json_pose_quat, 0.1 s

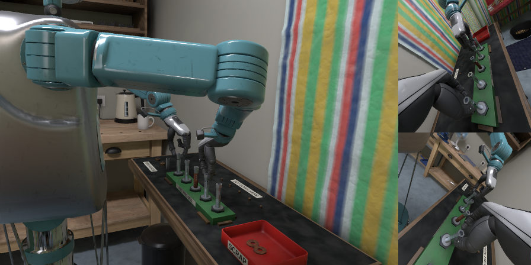R 433 -64 116, 1 -1 -100, 7 100 -1, 13, tips 15 27 125, 15 67 125, 6 43 72. L 431 159 114, 0 0 -100, -58 81 0, 12, tips 15 -28 124, 15 -67 126, 7 -43 71. Base. Camera 37 -815 422, 43 88 -21, 90 -43 4
{"right": {"position": [0.433, -0.064, 0.116], "rotation": [0.004, 0.035, 0.999, -0.005], "gripper": 0.013, "thumb": [0.015, 0.027, 0.125], "index": [0.015, 0.067, 0.125], "middle": [0.006, 0.043, 0.072]}, "left": {"position": [0.431, 0.159, 0.114], "rotation": [0.002, 0.305, -0.952, -0.001], "gripper": 0.012, "thumb": [0.015, -0.028, 0.124], "index": [0.015, -0.067, 0.126], "middle": [0.007, -0.043, 0.071]}, "base": [0.000, 0.000, 0.000]}

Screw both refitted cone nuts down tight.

{"right": {"position": [0.432, -0.065, 0.116], "rotation": [0.005, -0.117, 0.993, -0.004], "index": [0.015, 0.066, 0.125], "middle": [0.006, 0.043, 0.074]}, "left": {"position": [0.432, 0.159, 0.114], "rotation": [0.002, 0.442, -0.897, -0.001], "middle": [0.007, -0.043, 0.073]}}
